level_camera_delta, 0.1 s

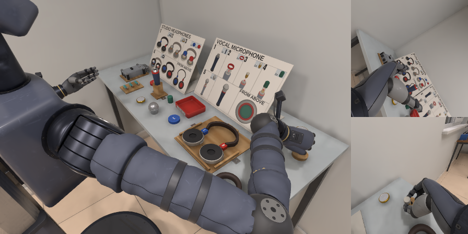R 375 554 528, 33 75 58, 87 0 -49, 6, tips 15 31 124, 16 60 125, 7 44 67, -9 40 59, -21 40 54. L -433 434 899, 99 -16 5, 4 -2 -100, 96, tips 15 12 123, 21 -106 124, 4 -106 125, -13 -107 122, -28 -104 102. Base. Camera 637, -5 62 78, 100 9 0

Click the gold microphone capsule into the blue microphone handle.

R457483523500488500494t501511497i501489496m500500497r499501498l500500499 L500500500 B500500500
